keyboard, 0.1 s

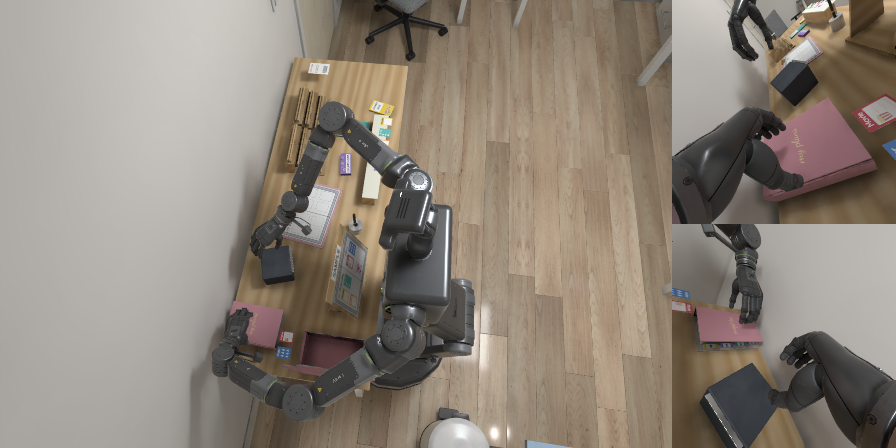R -328 1528 577, -20 96 -21, -78 -28 -56, 50, tips 15 14 124, 21 80 125, 4 80 125, -12 80 121, -28 82 109. L -405 1620 325, 0 98 18, -9 17 -98, 76, tips 15 -1 125, 21 -92 126, 4 -92 125, -13 -92 122, -27 -92 108. Base. Camera 1705, -5 91 40, 100 6 0

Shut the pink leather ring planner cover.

R> x1 L> a9 f1 s4 i1 little -1 -1 0
